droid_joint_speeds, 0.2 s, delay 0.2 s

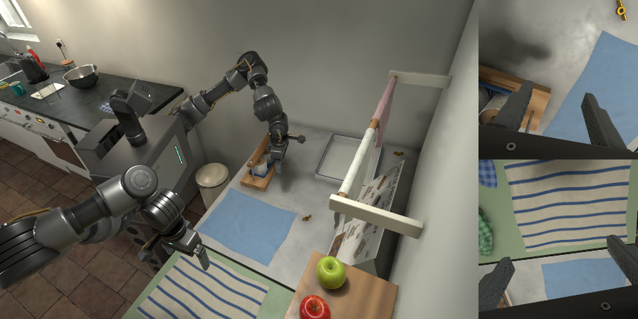R joints 160 46 -127 130 -76 45 84, 360 -330 332, 0 0 -100, -98 18 0, 110. L joints 121 25 -115 105 -72 25 -16, 514 201 197, 0 1 -100, -6 -100 -1, 58. Torso joints 670. Base. Camera 710 -655 1026, -30 69 -66, 95 28 -14

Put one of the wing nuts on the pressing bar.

[0.00, -0.01, 0.00, -0.01, 0.00, 0.01, -0.01, 0.00, -0.05, -0.15, -0.09, -0.19, 0.09, 0.02, 0.63, 0.43, -0.003, 0.000, 0.000, 0.00]
